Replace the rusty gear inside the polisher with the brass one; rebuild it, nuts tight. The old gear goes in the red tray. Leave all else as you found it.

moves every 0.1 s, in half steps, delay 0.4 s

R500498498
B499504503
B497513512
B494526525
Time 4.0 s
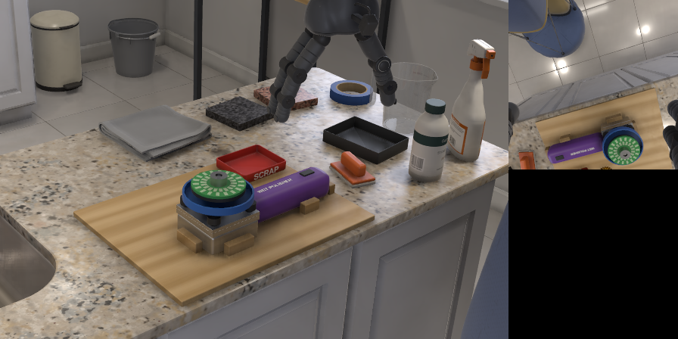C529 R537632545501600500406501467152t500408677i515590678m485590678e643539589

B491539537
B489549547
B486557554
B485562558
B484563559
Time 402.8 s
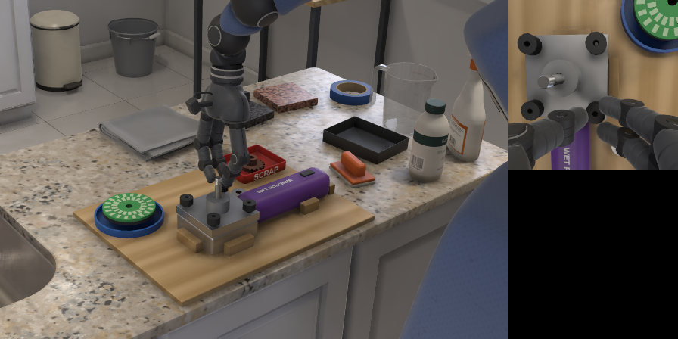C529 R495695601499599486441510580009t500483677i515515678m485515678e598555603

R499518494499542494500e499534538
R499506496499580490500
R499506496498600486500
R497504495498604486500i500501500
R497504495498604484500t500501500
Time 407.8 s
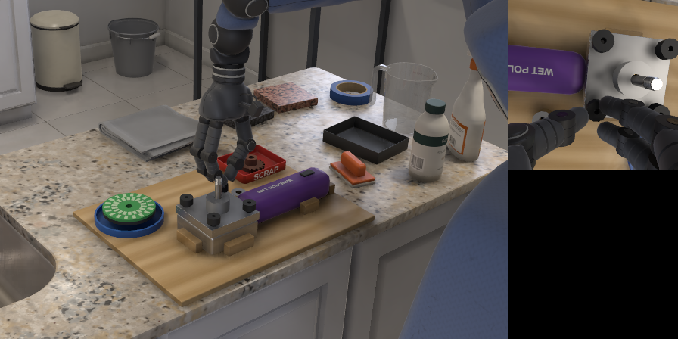C529 R495695603499599486426489434009t500483677i515515678m485515678e603597639

R499498496502400514500e498478486
R499498496502400514500
R497498495502398514500
R497496495502398514500e498476486
R499496496502398516500
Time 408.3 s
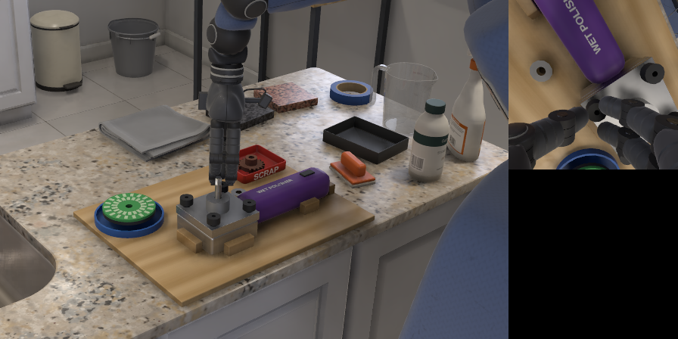C529 R495695603499599486515486402009t500483677i515515678m485516678e603591636

R501496494502398516500e500472482
R499498494502398514500
R499496494502396514500
R499496494502396516500e498474482
R501498496502396516500
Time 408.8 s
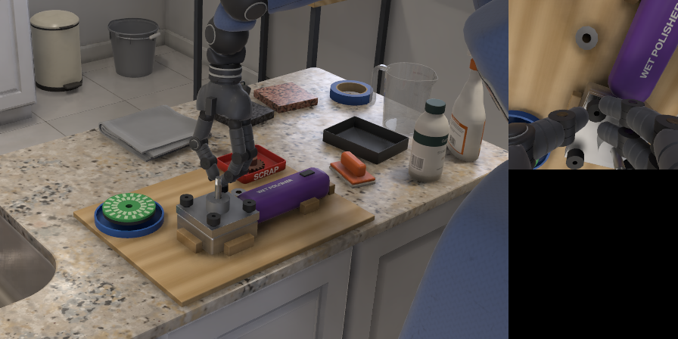C529 R494695603499599486584493446009t500483677i515515678m485516678e602584631

R501496494502396516500
R501498494502398514500e497472477
R503496496502398514500
R503496496502398514500
R503498496502398516500e499472476
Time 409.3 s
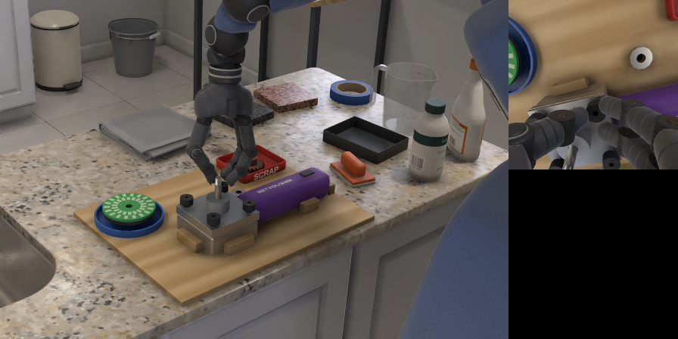C529 R494695602499599486590507544009t500483677i515515678m485516678e602576625

R503498496502396516500
R503496496502400514500
R503496496502420512500
R500498498501442508500
R500498498501454506500
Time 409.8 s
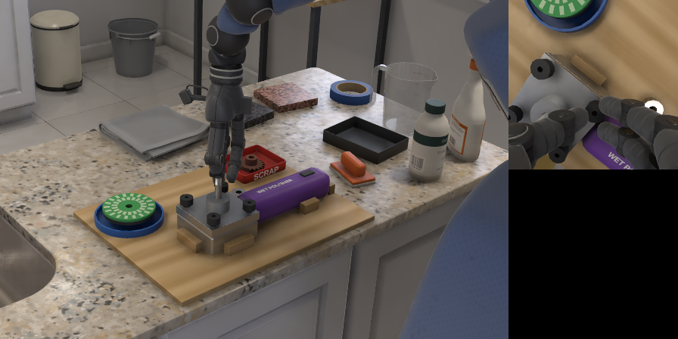C529 R495695602499599486526514595009t500483677i515515678m485516678e602568618

R500498498501458506500
R499498496501458506500e486464456
R501498496501470504500e478452438
R501494494502486502500
hold
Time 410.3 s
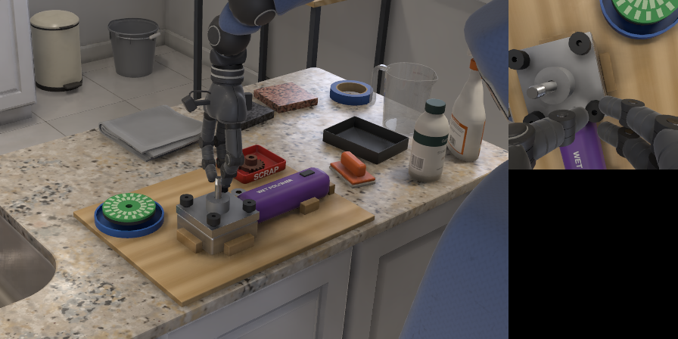C529 R495695602499599486456512589009t500483677i515515678m485516678e601562613

hold
hold
hold
R499510494500500500500
R497522492498506498500
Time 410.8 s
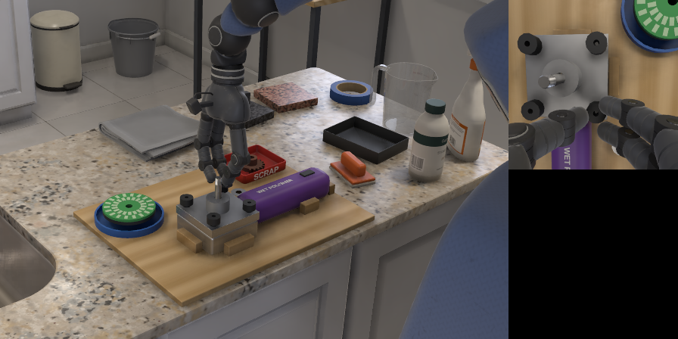C529 R495695601499599487441510580009t500483677i515515678m485516678e599555604

R497518494499540494500e493534533
R497506495500578488500e504540543
R498506498498600486500
R497506495498606486500m500498499e505538541
R496504497498606484500
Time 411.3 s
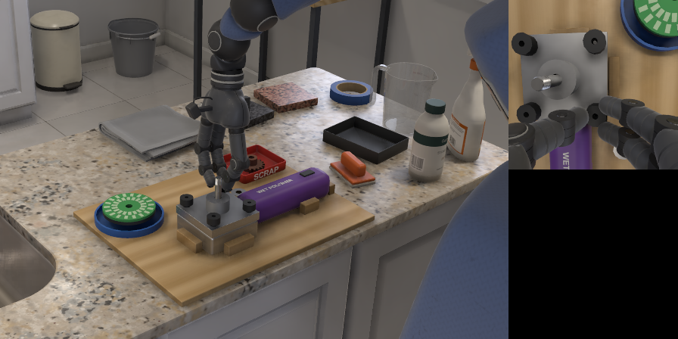C529 R495697601499599486442511581010t500483677i515515678m485516678e598556605

R496504497498604484500
R496504497500604484500m500497499
R498504498500604484500e502538533
R498504500500604486500m500496499
R498504500498606486500m500495499e502538531
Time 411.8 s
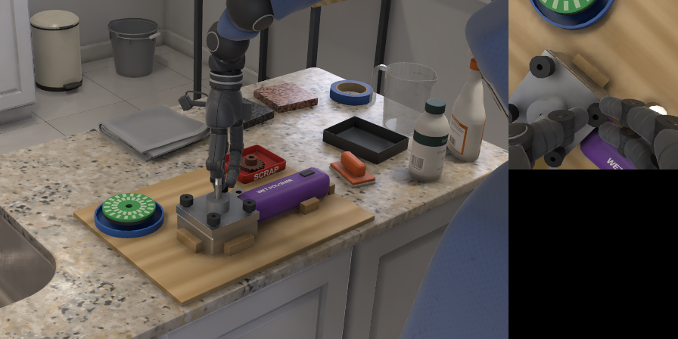C529 R494698601499599485530514594011t500483676i515516678m485517678e600565615

R500504500498606484500t500499501i500499500
R500504500498604484500m500494499
R500504500498604484500m500493498
R500506500498604484500i500498499e496536526
R502504500498606484500i500497499m500493497
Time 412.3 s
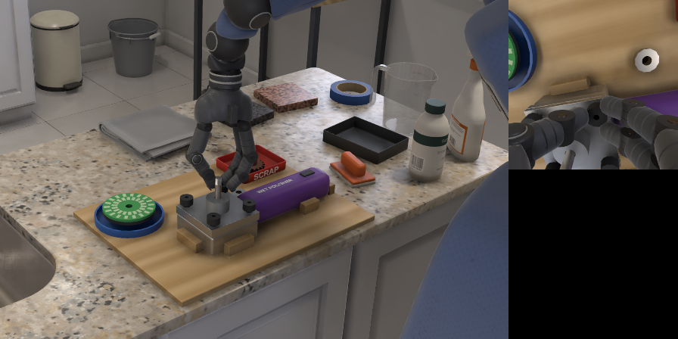C529 R494698601498599486595506531011t500484676i515517678m485518679e601573623

R502502500498604484500m500493497
R502502500498604484500m500493497e499534522
R500502500500606484500t500502499i500497499
R500500500500606484500t500503499
R502500500498604484500m500493498e500532518
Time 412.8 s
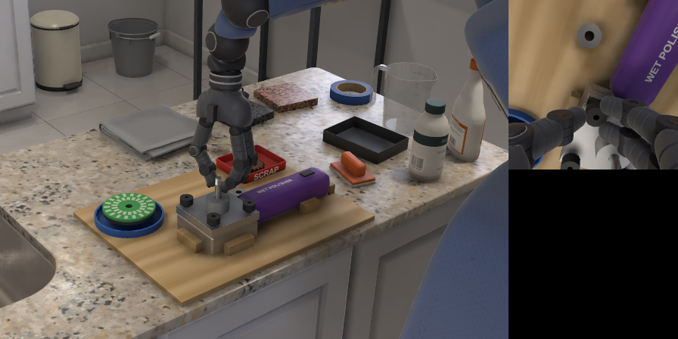C529 R494698602499599486582493443013t500481678i515516678m485517679e602582629

R502500500498602486500
R502500498500600486500t500504499i500496499
R502500498500600484500e498528516
R502500498498602484500t500504498m500493498
R502500498498602484500i500495498e500526514
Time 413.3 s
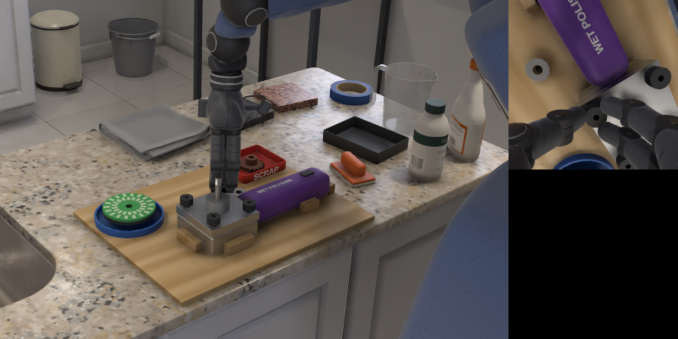C529 R495699602499599486501486401012t500481677i515517678m485516678e602590634

R502500498498600486500t500505498
R502500498500600486500
R502500498498600484500t500506498e496526512
R503500496498600484500
R501500496498600484500i500495498e497524510
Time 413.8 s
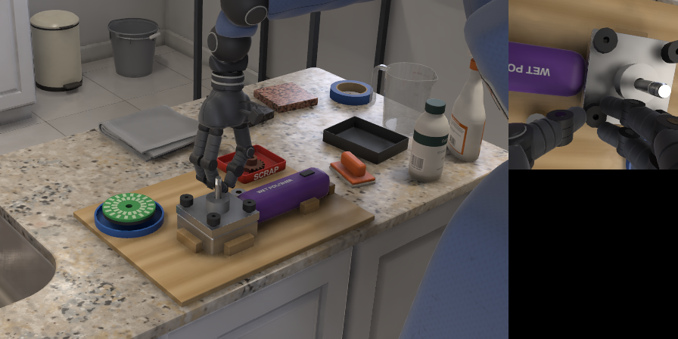C529 R495699602499599486428489431012t500481677i515516679m485515678e602596638

R501500496500600486500t500507497
R501500496500600486500t500508497m500495499e497524510
R501500496498600484500
R500494498498584488500t500509497e498508502
R500482500499546494500m500496500e505476491
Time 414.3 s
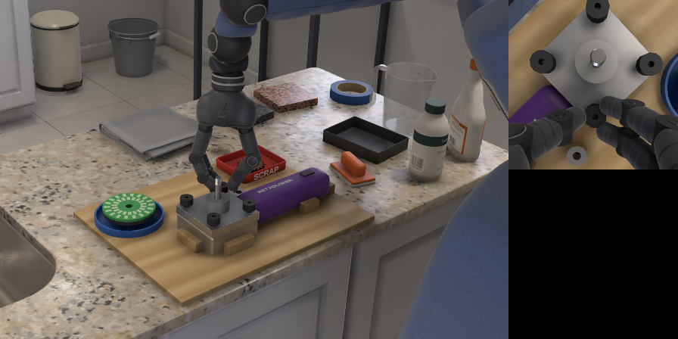C529 R495699601499599486401501513012t500481677i515516678m485515677e602602640

R502474500500500500500t500510497e509444477
R502480500501456506500t500509496m500497499e507446477
R502492498501428510500t500499500i500501501m500501500e504468484
R500498500500414512500t500495502i500503502m500504501e503482492
R500498502502406514500t500494503
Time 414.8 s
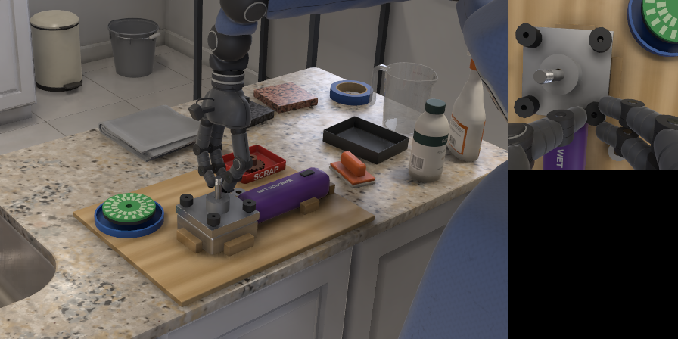C529 R495698601499599486435510575010t500482677i515515678m485514678e602603641

R500498500502402514500t500496502e501480490
R500498498502400514500i500501500m500502500
R498496498502400514500e500476486
R498498500502400514500
R498498498502400514500e500476486
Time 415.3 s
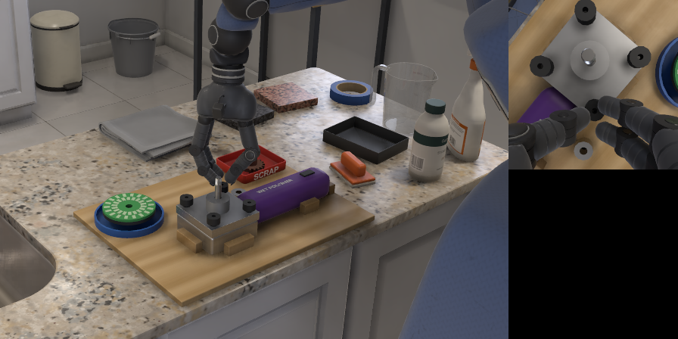C529 R495695602499599486401501515007t500485676i515514678m485514678e603593637

R498498498502404514500
R498498498502408514500
R498496500502410514500
R498496500502406514500
R498498498502404514500
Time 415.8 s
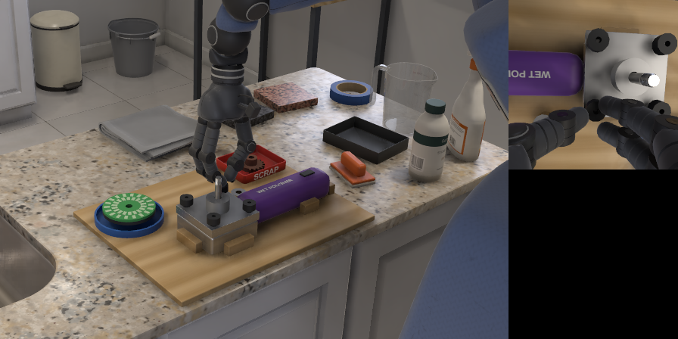C529 R495696602499599486428490432009t500484677i515515678m485515678e603587633

R497498495501432508500
R499498496501472504500
hold
R502498498500500500500
R500496498
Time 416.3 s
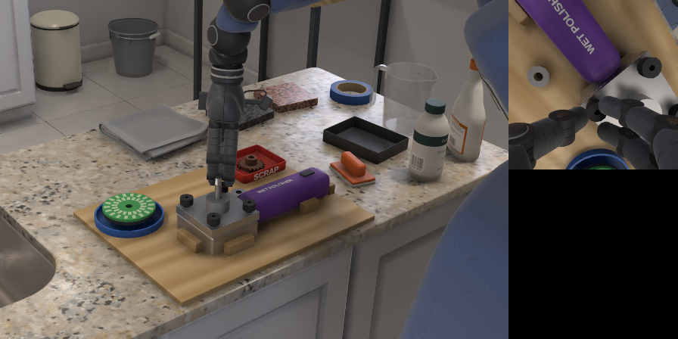C529 R495696603499599486503486401009t500484677i515515678m485515678e603582630

hold
hold
hold
hold
R500498498
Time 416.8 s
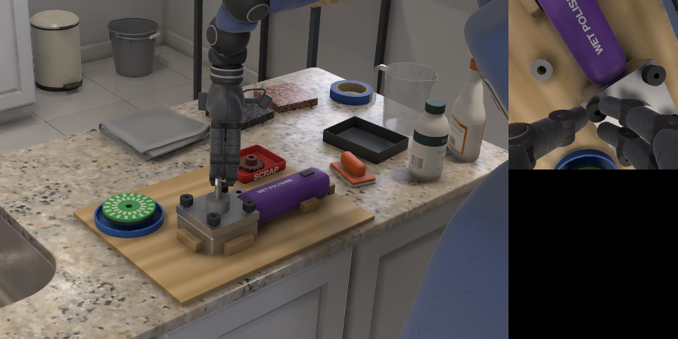C529 R495696603499599486509486401009t500484677i515515678m485515678e603581629

hold
R500498498
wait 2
R501510494
R501522494500508500500
R501518494501540494500
R501506496499576490500i500501500e498528518
R501508496500596486500
R502506498498602486500i500502501e499534520
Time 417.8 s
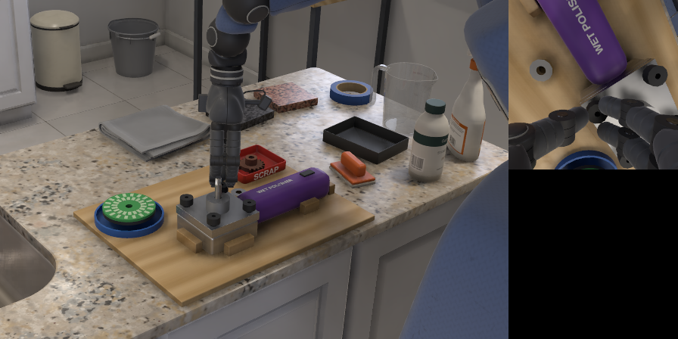C529 R495696603499599486509486401009t500484677i515515678m485515678e603581629

R502506498498602486500
R501504496498602486500t500501499i500503502m500498500
R500496498500574488500m500497500e499518510
R500484502501536494500i500505503m500495500
R497480504m500494499
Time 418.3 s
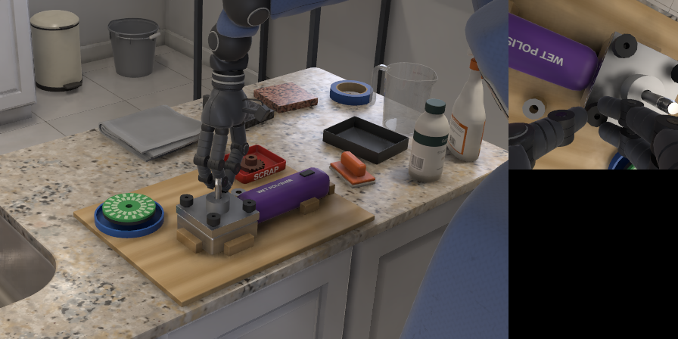C529 R495698602499599486448487416010t500483677i515514677m485517678e603587633

hold
Ri500500499m500500499
Ri500498499
Rt500499501i500499499m500503500
R499496494506500499500t500493500i500506499m500508500
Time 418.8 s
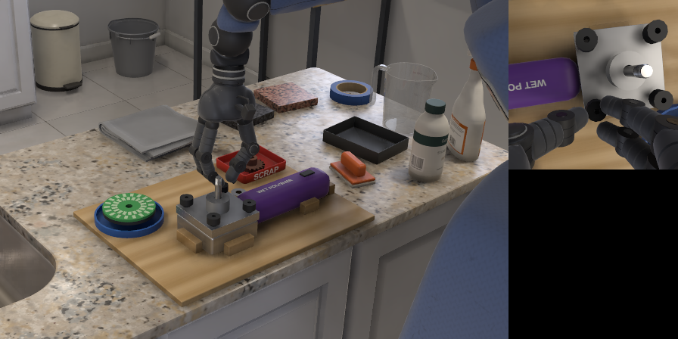C529 R495696603499599486412492452010t500483676i515517679m485515679e604590635

R499494490512498498500
R498496486518498498500t500494500m500506500e475472474
R500502488520500499500e476466470
R501508492514502498500e481470473
R501510496e488482484
R500514498502500500500e495496495
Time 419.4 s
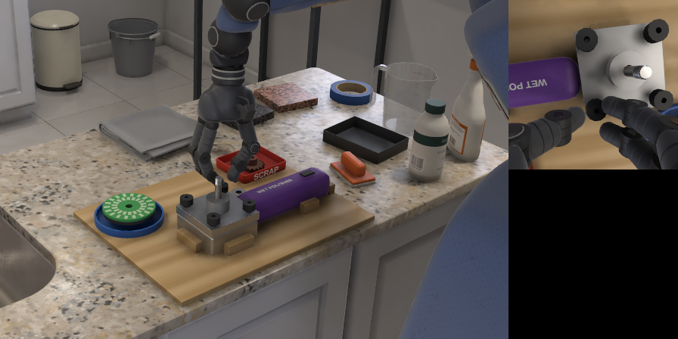C529 R495695602499599490413495452019t500478676i515520678m485520678e602588633

R500514498e496504501
R501510496
hold
hold
hold
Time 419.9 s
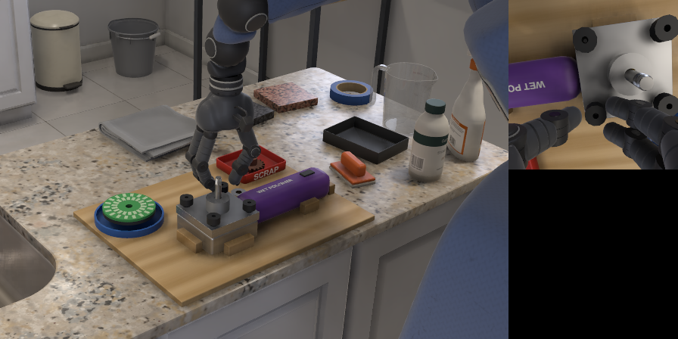C529 R495698601500600500412500452024t500476677i515522678m485522678e598581628

Rt500502500i500499500m500499500
Rt500505500i500496500m500495500
hold
Rt500505500i500496500m500495500
Rt500501500i500496500m500495500
Rt500499500i500496500m500500499
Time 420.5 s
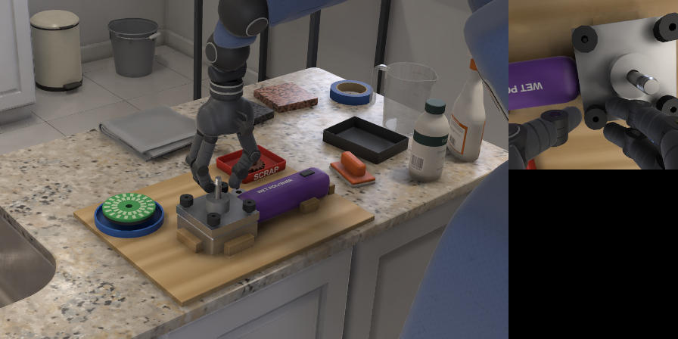C529 R495699601500600500412500452023t500476677i515522678m485522678e598582628

Rt500502499i500499500m500498499
Rt500514495i500492497m500490496
Rt500524489i500485493m500482493
Rt500522490i500485494m500483494
Rt500522490i500485494m500484494
R498496498500516500500t500524489i500483493m500482493
R499496496500536500500t500526487i500480492m500480492
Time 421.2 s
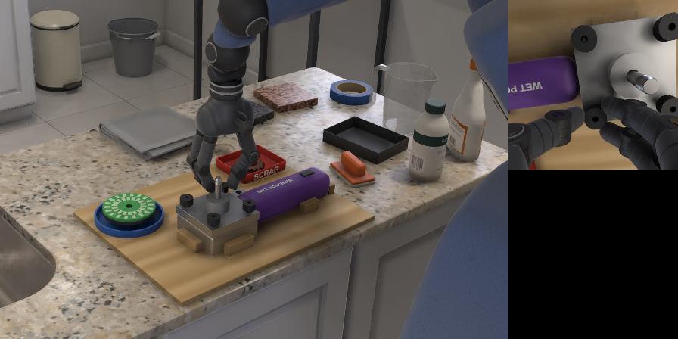C529 R495699601500600500412500452014t500481677i515517678m485518678e598582628

R499496496500550500500i500480491m500480491
R499496496500554500500e497516510
R499496496500554500500t500526487
R499496496500556500500
R499496496500556500500e497510504
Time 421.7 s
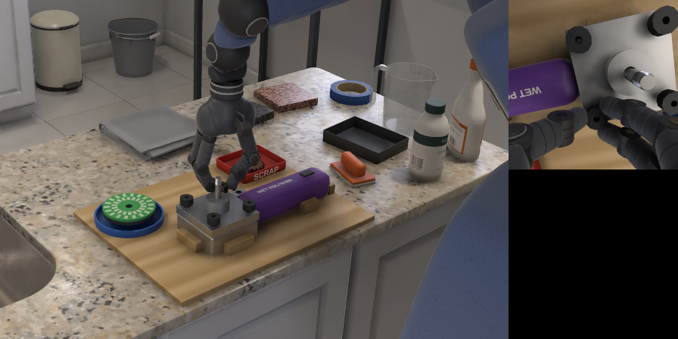C529 R496700601500600500407500463010t500483676i515516677m485516677e598583629

R499496496500556500500e497486490
R499496496500546500500i500483493e498478486
R498496498500532500500
R498496498500522500500
R500498498500492500500
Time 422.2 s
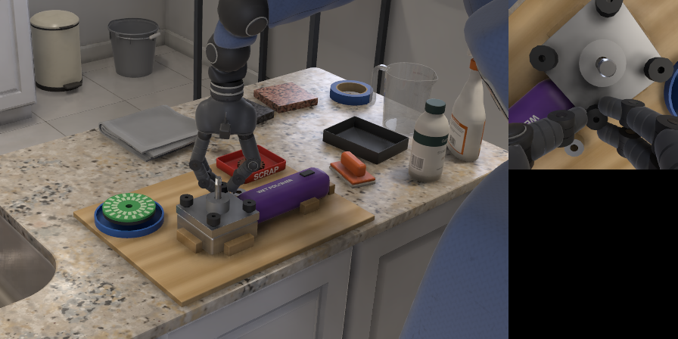C529 R495700601500600500400500505009t500483676i515515677m485515677e598586631

hold
hold
hold
hold
R500498498500498500500t500514494i500492496m500489496
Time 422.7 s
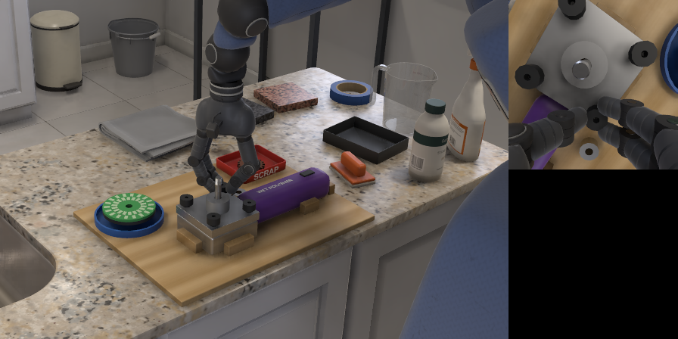C529 R495700601500600500405500530009t500483676i515514677m485516677e598584629

Rt500499500i500499500m500499500
R500496498500498500500t500498500i500501500m500501500
R500492498t500497500i500502500m500502500
R500478498t500497500i500504500m500504500
R501464496t500495500i500506500m500506500
R501470496i500507500
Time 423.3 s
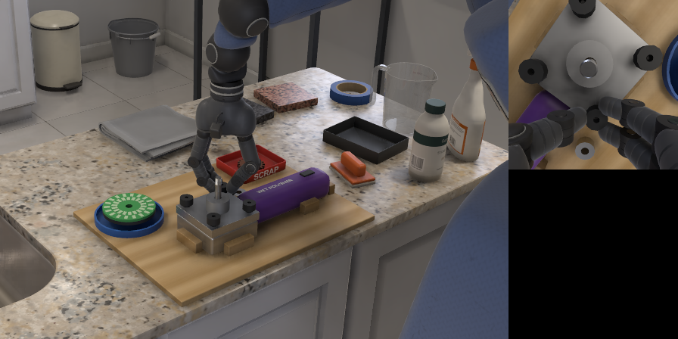C529 R495700601500600500403500526012t500482676i515515677m485517678e598583629

Ri500505500
Rt500498500
hold
R499494496t500495500i500505500m500505500
R501476496500498500500t500487500i500513500m500513500
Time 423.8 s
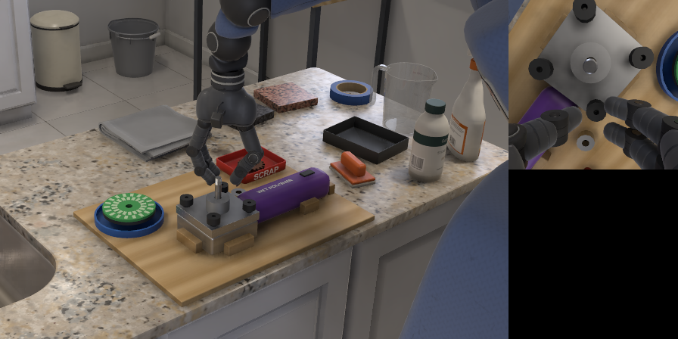C529 R496694601500600500403500526024t500476676i515522677m485523678e599581628

R499456496502490500500t500479500i500521501m500521500e506476485
R488440496502458500500t500474500i500526501m500526500e500460470
R475434493500426500500t500473500i500528500m500528500e488448456
R452448494500408500500t500472500i500529500m500528500e467444443
R434470493502404500500t500471500i500528500m500527500e446456440
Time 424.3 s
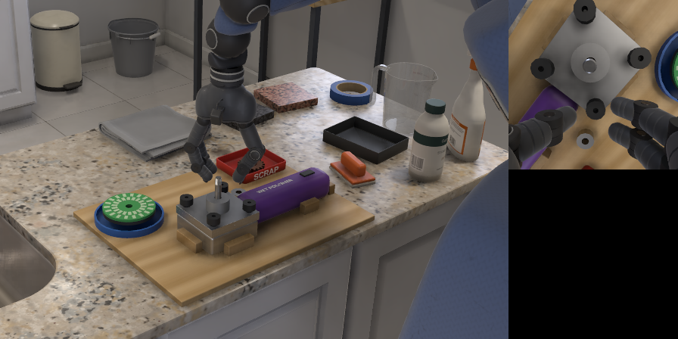C529 R495692601500600500403500524040t500468676i515530677m485531678e599580627

R424488492502402500500t500474500i500521500m500521500e433474444
R418496491500398500500t500485500i500518499m500518499e429482446
R420504491500398500500t500492500e427488446
R420510491502398502500t500496499e425492443
R423518489502398502500i500502500e427498446
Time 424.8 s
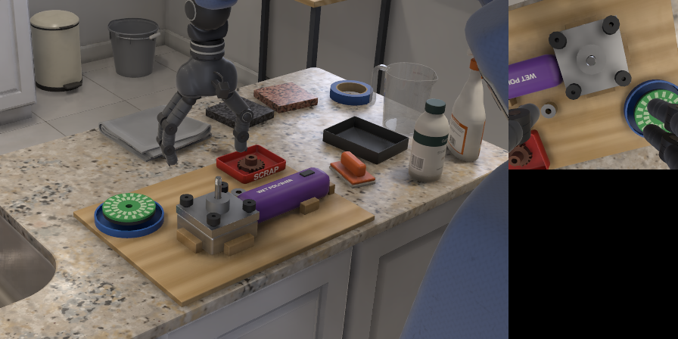C529 R484680600500600500410500456123t500426677i515572679m485571679e594568615

R422530491502396502500t500499500m500501500e424504447
R428542492502394502500e426512452
R436552493502396502500e431516456
R452554494500406502500e446526479
R473552494499422504500e466544515
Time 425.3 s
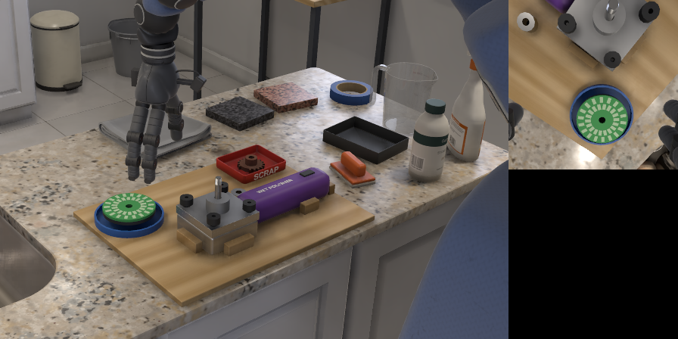C529 R464683598501600500482500402150t500412676i515586678m485585678e575564599

R488540496499446504500e483544534
R498518500502474502500e493528523
R500500498
hold
hold
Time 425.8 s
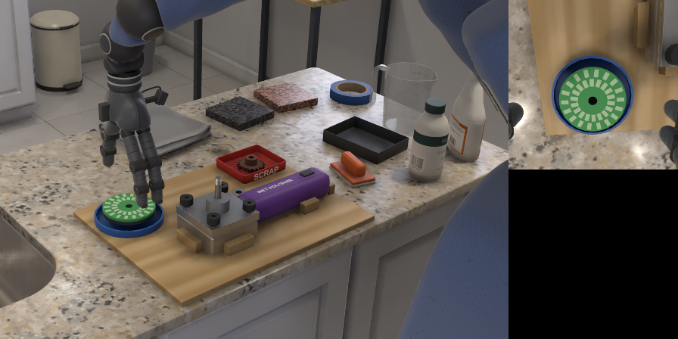C529 R451697597501600500560499420151t500412677i515586678m485586678e559568591

hold
R500520498
R500540498e488538529
R500556498e484556542
R500558498
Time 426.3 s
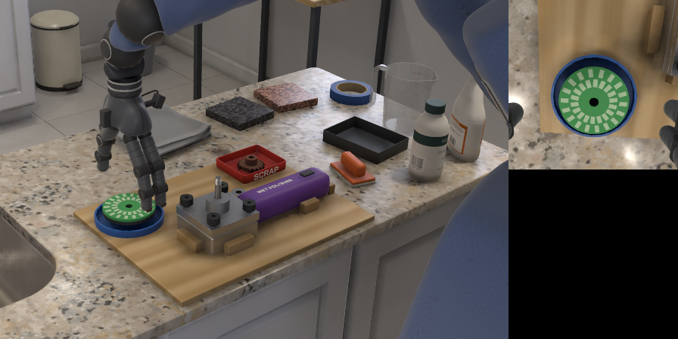C529 R451698597500600500565500424151t500412677i515586678m485586678e558571594

R501550496
R501534494
R501516494
hold
hold
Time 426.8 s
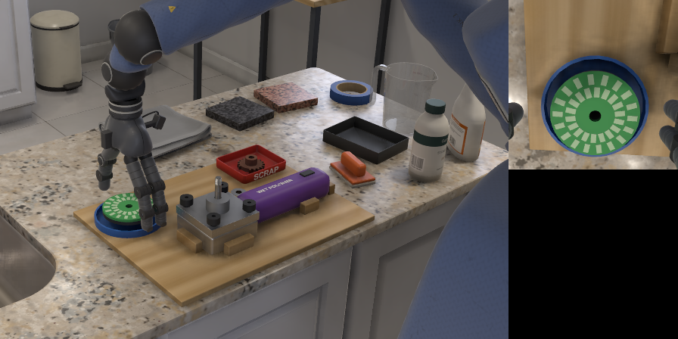C529 R451710598500600500565500424151t500413677i515586678m485586678e556579600

hold
R500498498t500505500i500495500m500494500
R500500498
Rt500505500
R500500498t500503500i500496500m500495500
R500500498i500496500m500495500
R500502498t500502500i500496500m500495500
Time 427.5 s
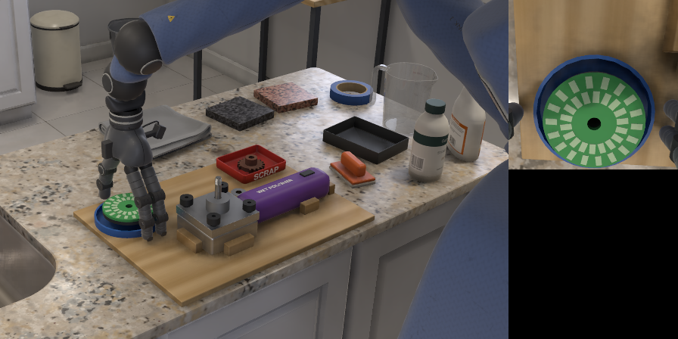C529 R451714597500600500565500424149t500413677i515585678m485585678e555582601

Rt500503500i500496500m500495500
Rt500503500i500496500m500495500
Rt500503500i500496500m500499500
Rt500503499i500496499
Rt500504500i500496500
